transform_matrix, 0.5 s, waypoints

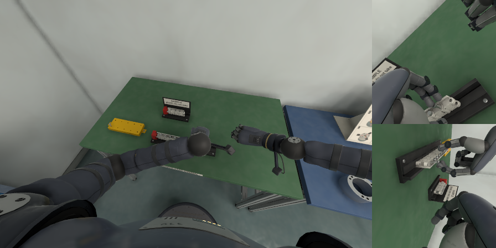R 493 -201 111, 77 6 -64, -7 100 0, 25, tips 15 19 124, 15 74 125, 7 44 74, -10 40 66, -22 39 59. L 432 -27 87, 3 4 -100, -99 12 -3, 25, tips 15 -26 125, 24 -68 126, 6 -66 124, -10 -40 66, -21 -39 59. Base. Head 7 54. Camera 123 8 651, 59 7 -80, 12 -99 0
right matrix: -0.640 -0.074 0.765 0.493 -0.048 0.997 0.057 -0.201 -0.767 0.000 -0.641 0.111; gripper: 0.025; thumb: 0.015 0.019 0.124; index: 0.015 0.074 0.125; middle: 0.007 0.044 0.074; ring: -0.010 0.040 0.066; little: -0.022 0.039 0.059
left matrix: -0.120 -0.992 0.032 0.432 -0.992 0.122 0.044 -0.027 -0.047 -0.027 -0.999 0.087; gripper: 0.025; thumb: 0.015 -0.026 0.125; index: 0.024 -0.068 0.126; middle: 0.006 -0.066 0.124; ring: -0.010 -0.040 0.066; little: -0.021 -0.039 0.059
base: 0.000 0.000 0.000
head: 0.115 0.936

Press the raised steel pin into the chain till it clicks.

right matrix: -0.640 -0.074 0.765 0.493 -0.048 0.997 0.057 -0.201 -0.767 0.000 -0.642 0.111; index: 0.015 0.075 0.126; middle: 0.007 0.044 0.073; ring: -0.010 0.040 0.065; little: -0.021 0.039 0.059
left matrix: -0.120 -0.992 0.022 0.431 -0.992 0.121 0.044 -0.027 -0.046 -0.017 -0.999 0.067; gripper: 0.027; thumb: 0.015 -0.025 0.125; middle: 0.007 -0.069 0.126; ring: -0.010 -0.040 0.065
